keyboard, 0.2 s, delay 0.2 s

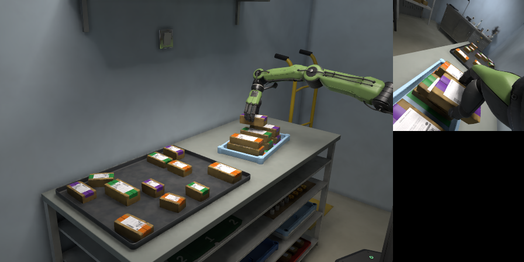R 304 536 1691, -2 100 -2, -47 -2 -88, 56, tips 15 10 124, 21 81 125, 4 82 125, -12 82 122. Base. Camera 1438, 1 34 94, 100 -2 0

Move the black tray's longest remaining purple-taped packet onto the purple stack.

> s1 x14 B -11 0 -0.9
